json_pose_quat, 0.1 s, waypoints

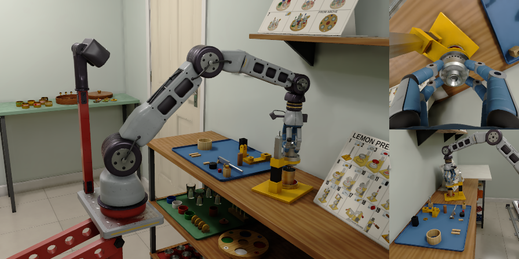R 944 -143 994, -3 -1 -100, 55 83 -2, 37, tips 19 -26 146, 18 27 146, -18 28 146, -18 -28 146. Base. Camera -102 -1180 1449, 49 83 -26, 86 -50 1
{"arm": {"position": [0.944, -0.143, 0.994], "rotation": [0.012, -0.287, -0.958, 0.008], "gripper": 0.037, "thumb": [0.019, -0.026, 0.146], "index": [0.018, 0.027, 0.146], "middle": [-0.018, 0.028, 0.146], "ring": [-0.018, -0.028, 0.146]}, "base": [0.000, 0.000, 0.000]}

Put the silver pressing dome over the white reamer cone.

{"arm": {"position": [0.944, -0.143, 0.983], "rotation": [0.012, -0.283, -0.959, 0.012], "gripper": 0.022, "thumb": [0.019, -0.013, 0.142], "index": [0.018, 0.008, 0.141], "middle": [-0.018, 0.007, 0.140], "ring": [-0.018, -0.008, 0.140]}}
